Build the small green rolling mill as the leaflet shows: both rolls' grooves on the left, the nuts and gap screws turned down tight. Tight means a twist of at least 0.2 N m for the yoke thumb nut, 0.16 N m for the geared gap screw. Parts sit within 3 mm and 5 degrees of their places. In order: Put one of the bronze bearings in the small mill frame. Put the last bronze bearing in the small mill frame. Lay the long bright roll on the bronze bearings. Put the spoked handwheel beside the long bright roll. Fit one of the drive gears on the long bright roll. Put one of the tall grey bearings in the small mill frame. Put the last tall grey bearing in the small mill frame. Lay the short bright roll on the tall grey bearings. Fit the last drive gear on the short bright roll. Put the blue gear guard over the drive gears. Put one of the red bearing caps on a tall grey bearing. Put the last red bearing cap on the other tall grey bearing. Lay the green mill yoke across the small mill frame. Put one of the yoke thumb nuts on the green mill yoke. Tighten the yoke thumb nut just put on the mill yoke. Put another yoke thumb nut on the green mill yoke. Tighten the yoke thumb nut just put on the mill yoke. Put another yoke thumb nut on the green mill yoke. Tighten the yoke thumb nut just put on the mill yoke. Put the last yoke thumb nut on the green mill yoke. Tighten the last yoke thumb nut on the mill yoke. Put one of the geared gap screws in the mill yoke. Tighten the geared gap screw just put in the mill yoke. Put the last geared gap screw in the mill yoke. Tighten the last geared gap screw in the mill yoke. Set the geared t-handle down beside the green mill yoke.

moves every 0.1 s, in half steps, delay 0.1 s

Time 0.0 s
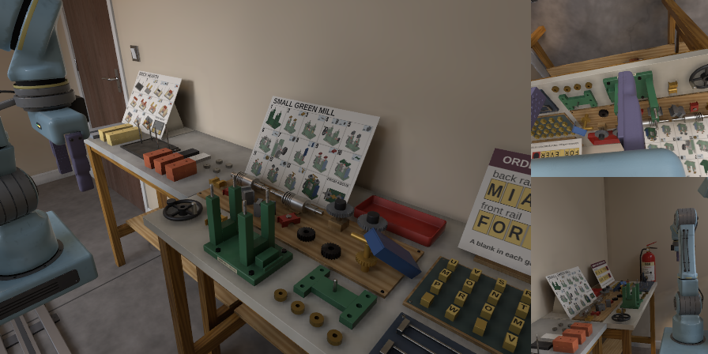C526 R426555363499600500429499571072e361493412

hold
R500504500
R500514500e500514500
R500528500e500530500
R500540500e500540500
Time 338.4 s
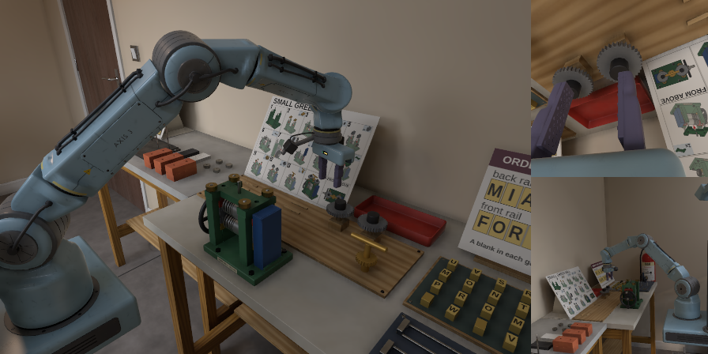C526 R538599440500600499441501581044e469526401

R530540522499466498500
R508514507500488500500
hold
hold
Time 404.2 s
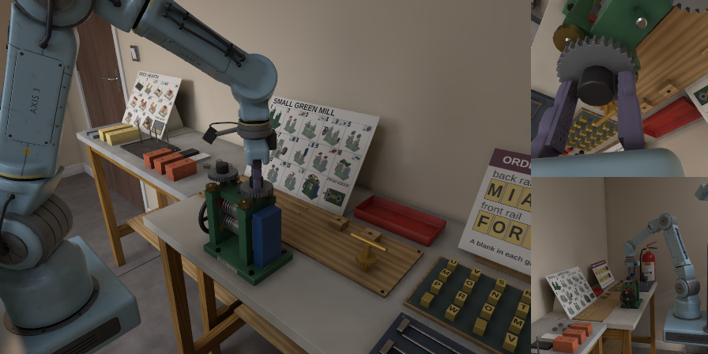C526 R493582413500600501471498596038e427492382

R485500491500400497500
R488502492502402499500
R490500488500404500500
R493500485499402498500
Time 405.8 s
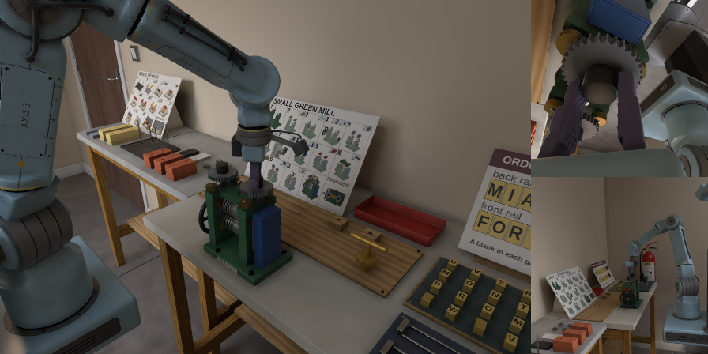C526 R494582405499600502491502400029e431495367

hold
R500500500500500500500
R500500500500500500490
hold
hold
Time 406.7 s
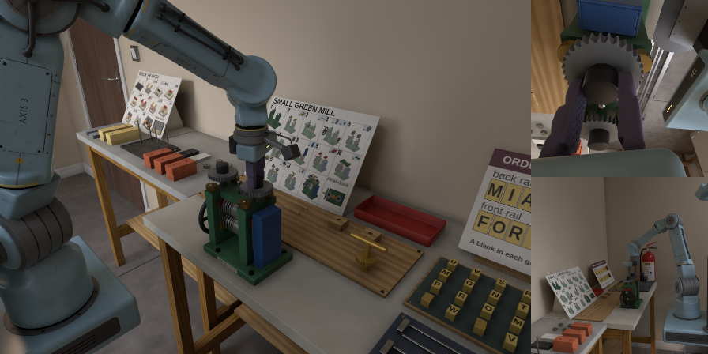C526 R492582405499600502441501420029e428493371

R493500511500600503500
R494500512500600503500
R497500512500598503500
R497500512500596503500
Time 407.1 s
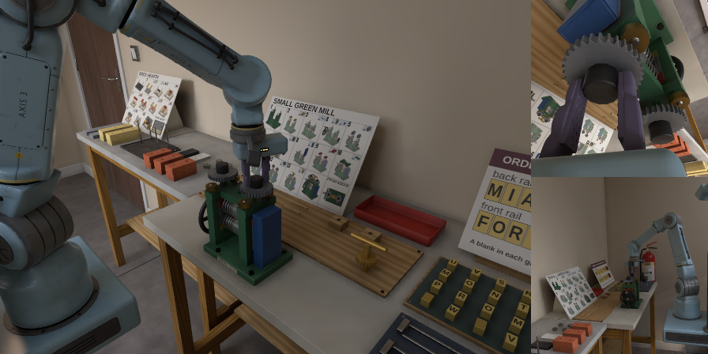C526 R491582408500600502401500483029e426492376

R500500513500596503500
R503500513500598503500
R504500512500598503500
R506500511501598504500
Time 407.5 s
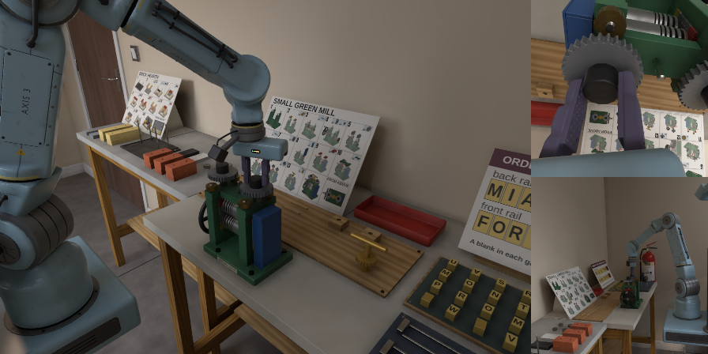C526 R492582410500600501416500554029e426492380

R508500509501602504500e511502507
R509500508501602504500
R511500504501602504500
R510500502501602502500
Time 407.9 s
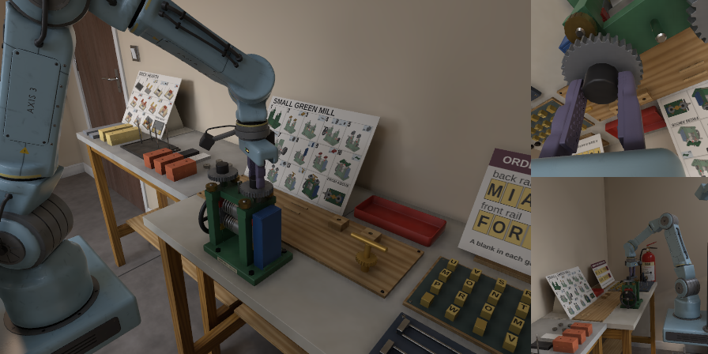C526 R494583412500600501477499597029e428492382

R511500501501604502500
R512500498503604503500
R509500495503604503500
R508500494501606504500
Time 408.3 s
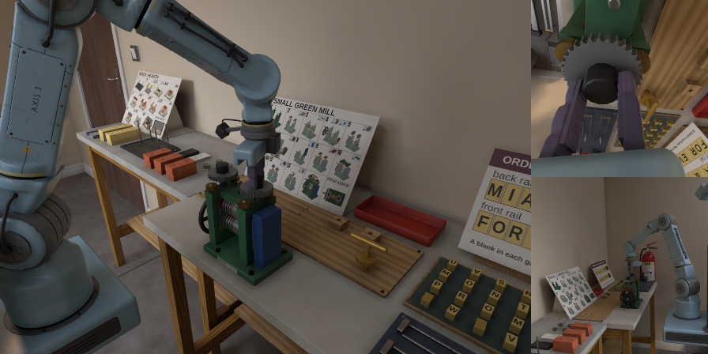C526 R496583411500600501545499589029e428493385

R507500492500606503500
R505500491500608503500
R502500490500608503500
R501500489501606504500
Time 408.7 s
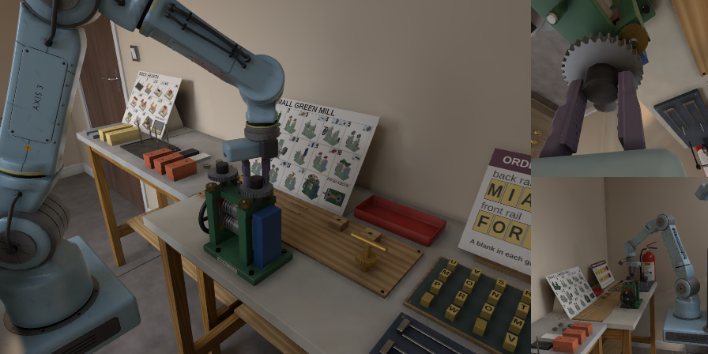C526 R498583409500600501598500519029e428493388

R497500490501608504500e497500503
R494500489500608503500
R492500491501606504500
R491500492501608504500
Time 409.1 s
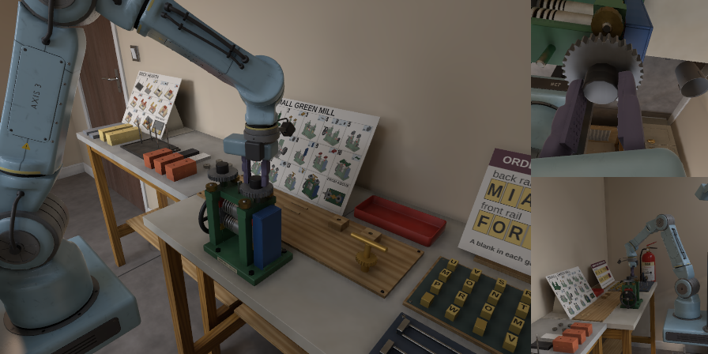C526 R498583406500600501586501449029e427493389

R489500493501606504500
R488500497503604503500
R490500498501578502510
R496500495501538502509
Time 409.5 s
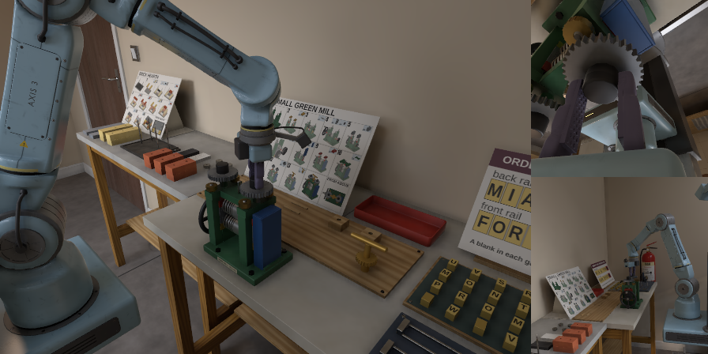C526 R495583405499600501521501402030e424492392

R503500495503486500500
R510500500502434499500
R514500504502404499500
R513500510500396500500
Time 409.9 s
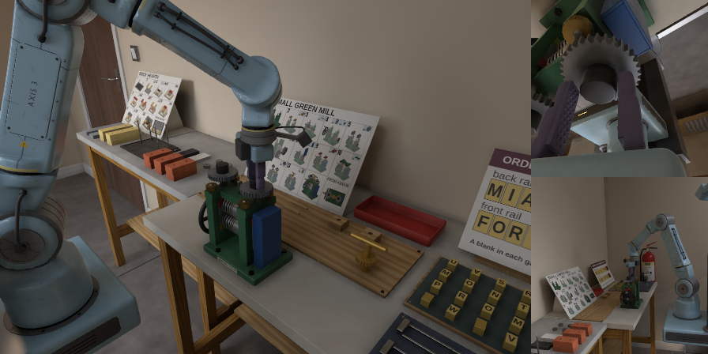C526 R497583405499600502556502417038e426493391

R512500511500394497500e516504487
R510500515500394497500e512504486
R507500515500392497500e510504490
R504500517500392497500e508502491
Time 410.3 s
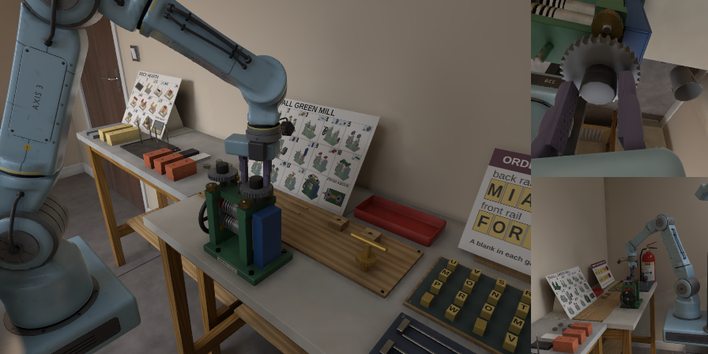C526 R499583408499600501599501485038e429494388

R498500517500392497500
R494500515500392497500
R493500516499390498500
R490500513499390498500
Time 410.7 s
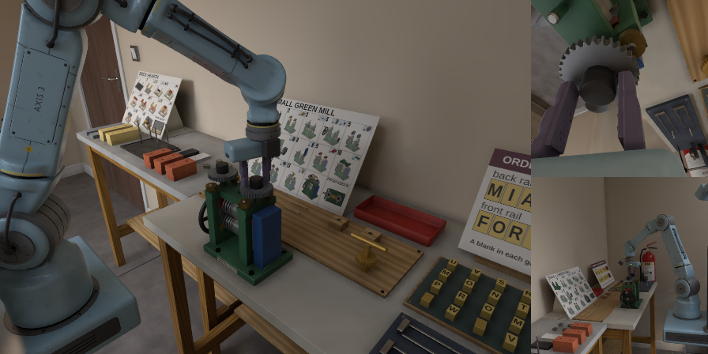C526 R498583411499600501577500563038e430494386

R486500511500392497500
R482500507500392497500
R483500504500396497500
R486500501500398497500
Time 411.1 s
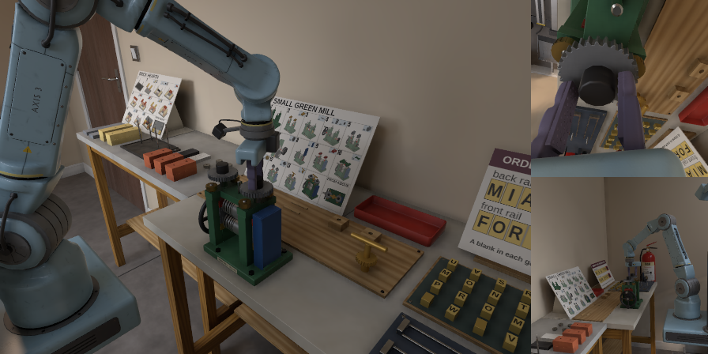C526 R495583413500600502507498600038e428493384

R485498497499400498500e495496481
R483500495499400498500
R485500491502400499500
R488500489502400499500
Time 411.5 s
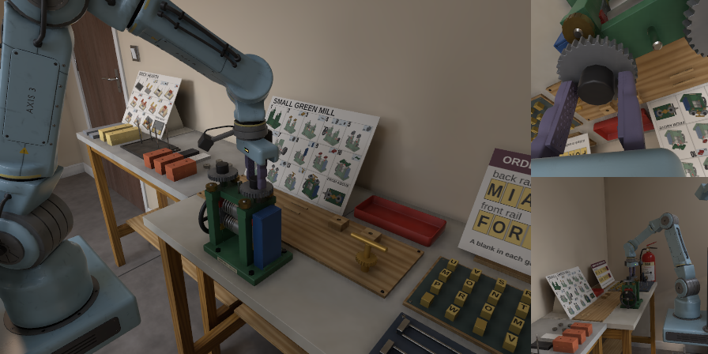C526 R491583412499600502436498576038e426492380

R492500486500400497500
R494500487500400497500
R496500485499400498500
R497500484499402498500
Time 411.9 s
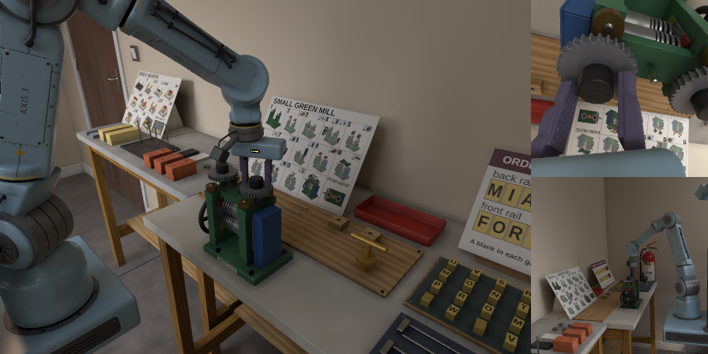C526 R490583409499600502401499510038e425492377

R500500484500400497500e504502476
R506500485502400499500e507504474
R509502485502400499500e511506476
R511502491500398497500
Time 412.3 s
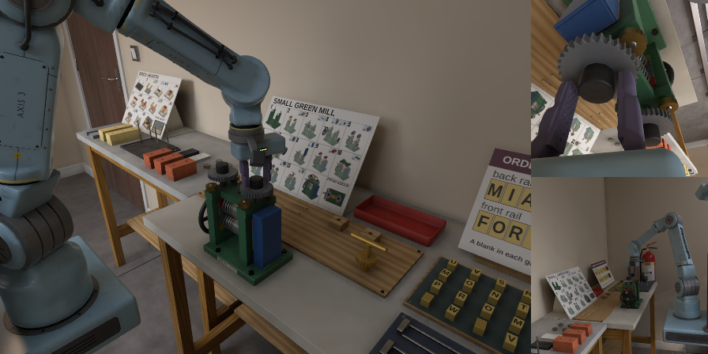C526 R491583406499600502421501438038e427492372

R512500493500400497486
R510500497500432500500
R506500501500474500500
R501500502
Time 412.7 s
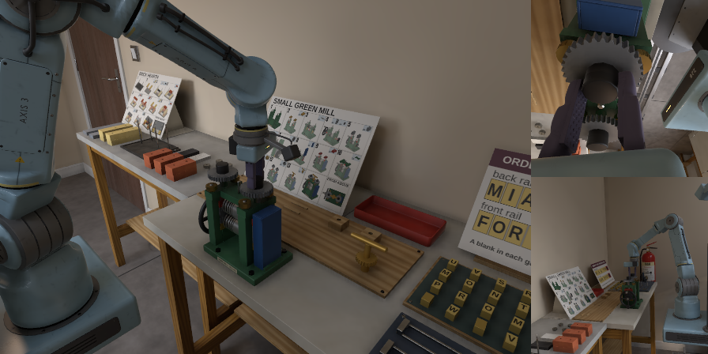C526 R493583405499600502461501408029e429494369

hold
hold
R497500503500524500490
R495500504501552502500
R493500508500574503500
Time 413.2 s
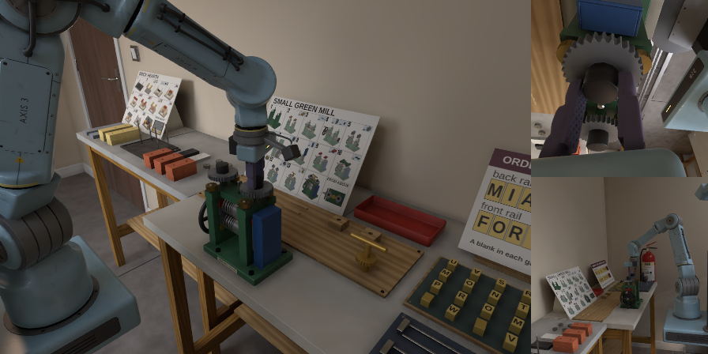C526 R493583405499600502450501414029e429493371

R492500509500590503500
R493500511498600501500
R494500512500600503500
R497500512500600503500
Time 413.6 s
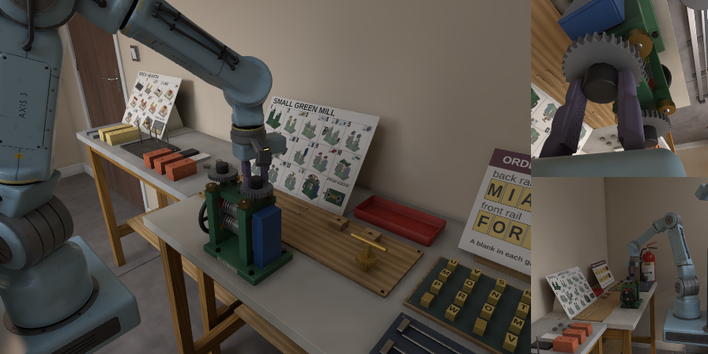C526 R491583407500600502406500466029e426492376

R500500513500598503500
R502500512500598503500
R503500510500600503500
R506500511501600504500
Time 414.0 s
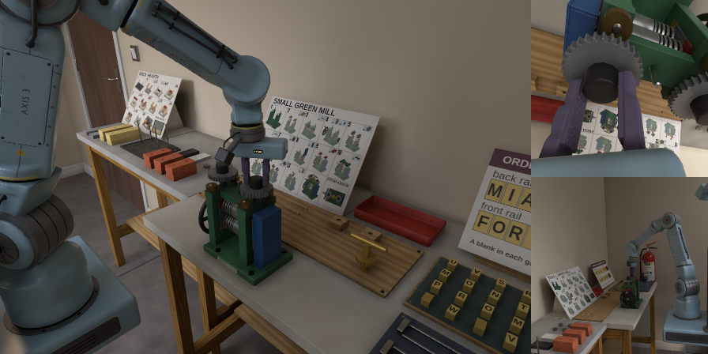C526 R491583410500600502408500540029e426492380

R506500508501600504500e509504508
R508500507501600504500e508504507
R499500498500492500500
R495500497
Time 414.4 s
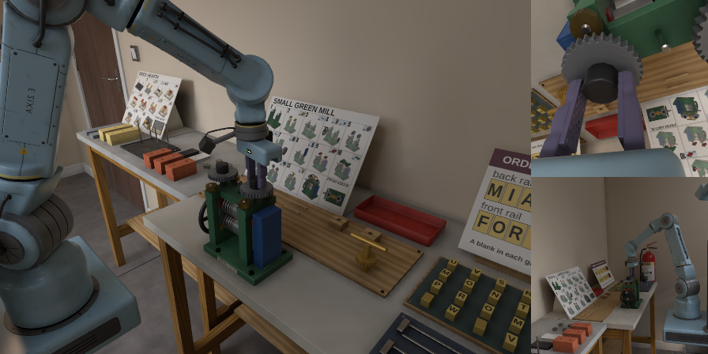C526 R493583412500600501452499587029e427492381

hold
hold
hold
R501500502500516500500
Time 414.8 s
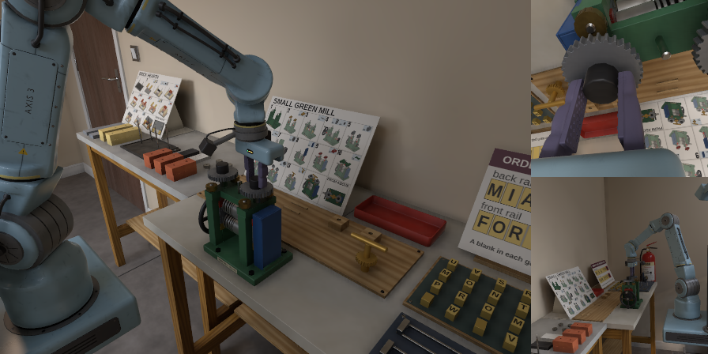C526 R492583411500600502434499575029e427492381

R505500503500536500500
R505500503500546500500
R505500503500548500500
R506500501501548502500
